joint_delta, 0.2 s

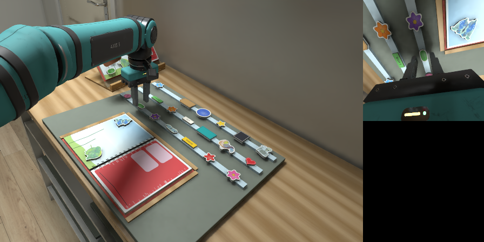R joints -25 23 75 0 82 -60, 808 347 53, 1 0 -100, -100 9 -1, 32. Camera 345 -199 492, 64 50 -59, 66 -74 9

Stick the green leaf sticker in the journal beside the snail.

R499502513500486498500
